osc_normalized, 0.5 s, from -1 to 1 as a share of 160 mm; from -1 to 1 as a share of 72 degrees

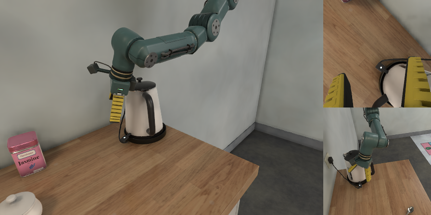R 453 -129 169, 11 -39 -92, -51 -81 28, 92. Base. Camera 738 407 422, -63 -67 -40, -71 70 -4

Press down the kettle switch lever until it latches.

done
